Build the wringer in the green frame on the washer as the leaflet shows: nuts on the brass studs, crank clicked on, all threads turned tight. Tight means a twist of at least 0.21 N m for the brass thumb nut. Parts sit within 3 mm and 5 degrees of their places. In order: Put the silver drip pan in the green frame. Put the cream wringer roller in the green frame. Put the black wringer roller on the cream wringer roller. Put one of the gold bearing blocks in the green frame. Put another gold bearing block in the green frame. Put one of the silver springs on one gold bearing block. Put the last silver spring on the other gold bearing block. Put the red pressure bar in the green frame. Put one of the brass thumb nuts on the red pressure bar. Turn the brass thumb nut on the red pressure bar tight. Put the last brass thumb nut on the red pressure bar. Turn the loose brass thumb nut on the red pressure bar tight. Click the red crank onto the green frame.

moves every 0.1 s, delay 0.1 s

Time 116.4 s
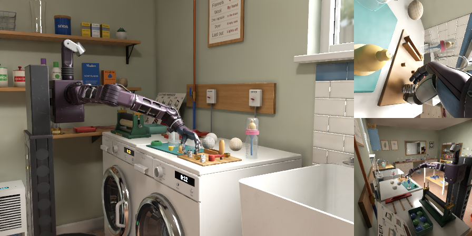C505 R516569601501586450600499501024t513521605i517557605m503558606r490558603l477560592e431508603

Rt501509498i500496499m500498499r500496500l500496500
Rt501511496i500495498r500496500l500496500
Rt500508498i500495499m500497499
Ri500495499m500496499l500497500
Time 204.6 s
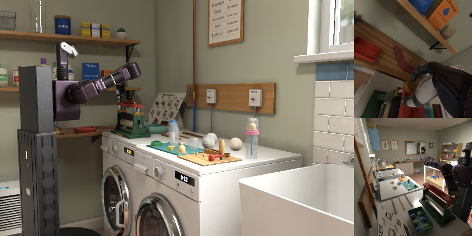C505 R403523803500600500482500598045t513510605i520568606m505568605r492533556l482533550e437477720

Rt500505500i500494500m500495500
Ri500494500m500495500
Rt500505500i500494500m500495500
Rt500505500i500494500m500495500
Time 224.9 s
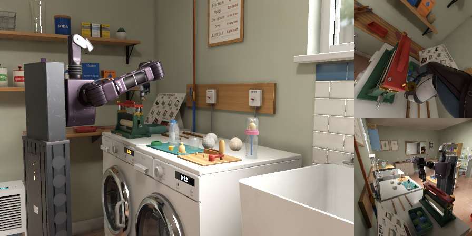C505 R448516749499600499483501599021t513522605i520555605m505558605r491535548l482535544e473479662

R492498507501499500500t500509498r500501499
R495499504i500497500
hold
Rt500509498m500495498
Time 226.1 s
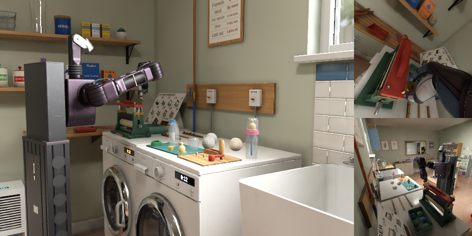C505 R446516752499600499482500598022t513521605i520555606m505558605r492535550l482534545e471480666

Rt500506499i500499500m500495499
Rt500508498i499498499
R498499499t501511497i499496499m500493497r500501498l500500499
Rr500500498l500501498
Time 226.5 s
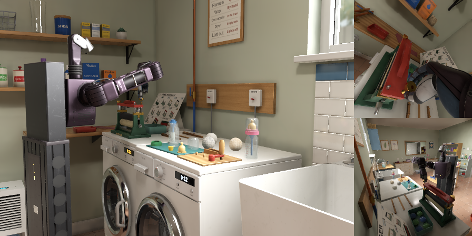C505 R446516752499600499482500598022t513522605i520555605m505558606r492534551l482534546e471480666

hold
R499500499t500512497i499495499m499492498r500501498l500501498
Rt500514496m499491497r500501498
Rt500515496i499494498
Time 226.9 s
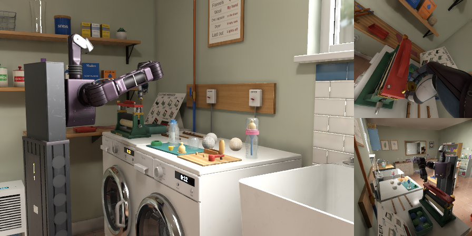C505 R446516751499600499482500598021t513522604i520555605m505557605r492535549l482535544e471480666

R498501500t500514497r500501499
R498505500t500513497i500495499m500492497e500499500
R498508500i500496499
R498508500t500512497m500493498
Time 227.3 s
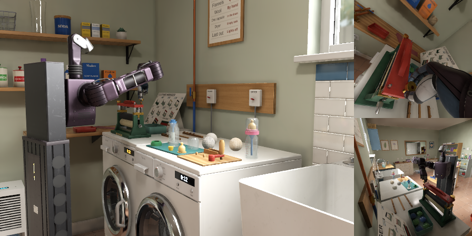C505 R445517751499600499482500598021t513522605i520555605m505557605r492536547l481535543e471480666

R498508500t500510497i499497499m500494498
R499509500t500508498i499498500m500495499
R499510500500503500500t500507499
R499507500500508500500t500509498i500497499m500492497
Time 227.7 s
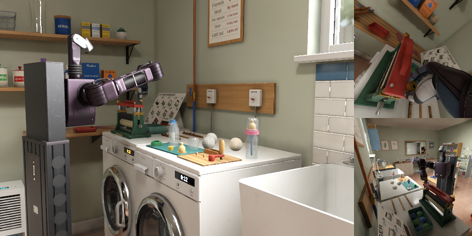C505 R445520751499600500482500598020t513524604i520555605m505557606r492536547l481535543e472480666

R499500500500516500500i500496499m500492497
R498498499500523500500t499503499i500497499m501495498
R498498500500529499500t499500500i500499500m501496499r500500501e486477503
R498499500500532499500t499499500m500497499r500499502l501499501
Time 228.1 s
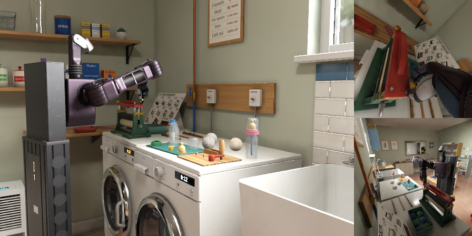C505 R445521752499600500507500600013t513528603i520552605m505556605r492536547l481535543e471477665

R498499500500534500500t500498500i500501500l501499502
R498499500500535500500m500497499r500499503l501499503
R498499500500533499500m500498500e476484514
R498499500500530499500t501499501r500499503l500499502
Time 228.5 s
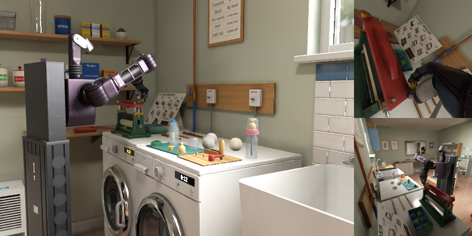C505 R446521752499600500551501586016t512526603i520553605m505556605r492535550l482534545e463470669

R498498500500524499500
R498499500500517500500l500500502
R498500500500510500500i500501501r500500501
hold
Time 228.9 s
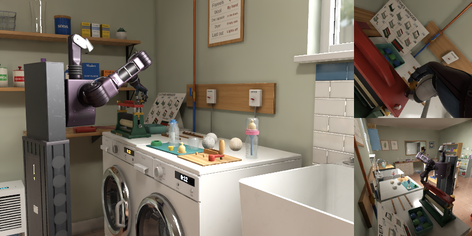C505 R446521752499600501575500566018t513525604i520553605m505557606r492534552l482533547e456466674

R498499499r500500501l500500501
hold
hold
Rt500498500i500502500m500499499r500500501
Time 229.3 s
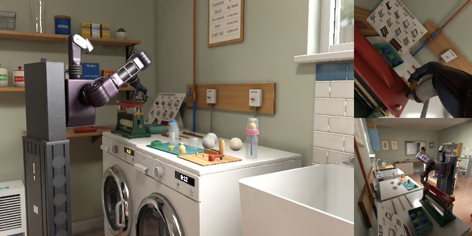C505 R446521752499600501576500565018t513525604i520554606m505557606r492534553l482533549e455466674

Rt499489501i500510501m500508500
Rt500480500i500520500m500517499r500500502l500500501
Rt500479500i500521500m500519500
Ri500514499m500514499
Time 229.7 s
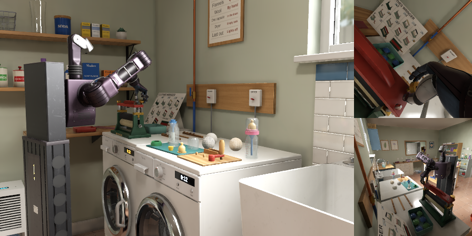C505 R445521752499600501576500565043t513512605i520568606m505568606r492534555l482533549e455466674

hold
Rt500494499
Rt500493499
R498500499500494500500
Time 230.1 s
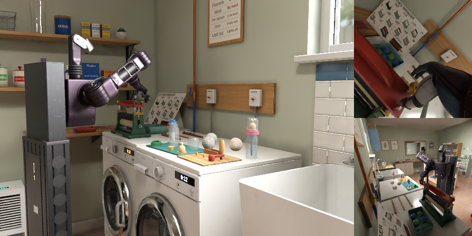C505 R446521752499600501576500565059t513506605i520577605m505578605r492534556l482533550e455466674

R498500499500482500500t499492499
R499500498500470499500t499491499e520506485
R499500497500462499500t497490499
R500499498500457500500t499497500
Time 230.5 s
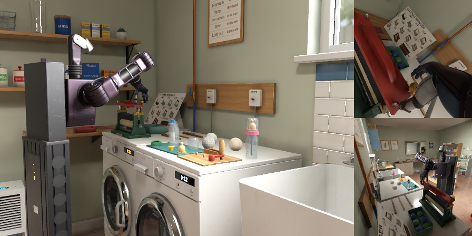C505 R446521752500600500555500584066t513499604i520577605m505578605r492534556l482533550e460467671

R501500500500455500500t500502500
R501499501500459500500t500504500
R499499502500464500500
R498499506500474500500t500502500
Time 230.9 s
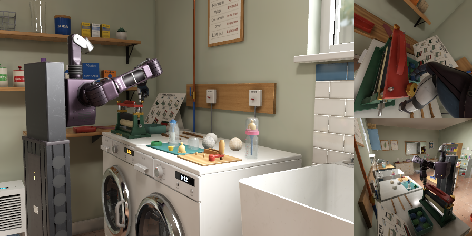C505 R446521752500600500499500600065t513500604i520577605m505578605r492534556l482533550e470476666

R497500511e497508510
R496500514
R495499514
R493500510
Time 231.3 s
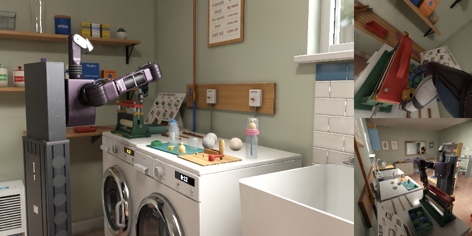C505 R445521756500600500482500598065t512500604i520577605m505578605r492534556l482533550e470481669

R490500507t500502501
R488500508t501505501
R489500511t500507501
R493500512t499510501
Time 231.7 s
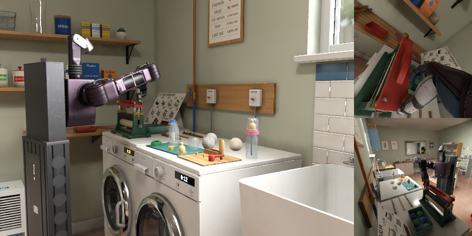C505 R442521759500600499482500598071t515494604i520577605m505578605r492534556l482533550e467481672

R498500512t497511501
R503501511t495508500
R508500509
R510500505t494501500
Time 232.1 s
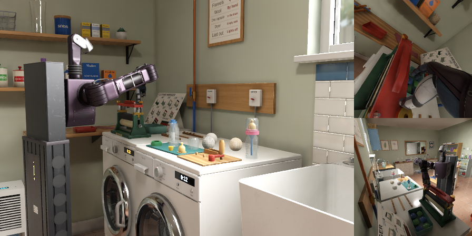C505 R442521764500600500482500598059t514506605i520577605m505578605r492534556l482533550e465482676

R511500500t496498500
R510500496t496496500
R508500492t499495500
R504500489t500493499
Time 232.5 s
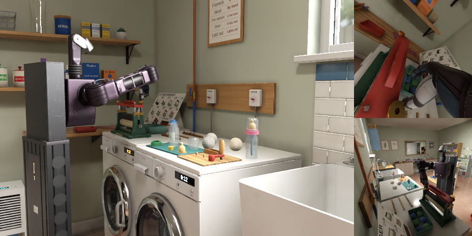C505 R446521764500600500482500598057t510508605i520577605m505578605r492534556l482533550e465484677

R501500487t501491499
R495500487t503489499
R490499488t505488499e503493492
R486499492t508489500
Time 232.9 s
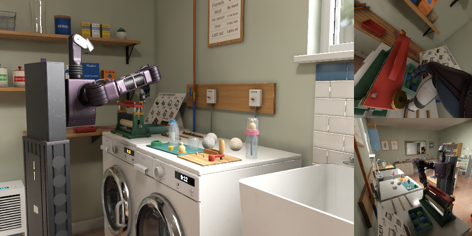C505 R447521760500600500482500598061t505504604i520577605m505578605r492534556l482533550e468483673

R484499497500500500500t511493500
R484499504t512499501
R486499509t511503501
R491499512t508507501
